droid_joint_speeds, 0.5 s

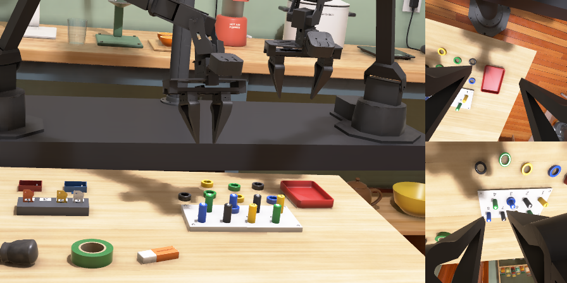R joints 47 29 73 -12 64 41, 460 -103 134, 31 5 -95, -17 99 -1, 31. L joints 51 21 73 2 88 47, 337 113 192, -6 2 -100, 7 100 1, 66. Camera 1632 -449 480, -92 28 -28, 27 96 9

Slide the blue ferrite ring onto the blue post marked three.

done
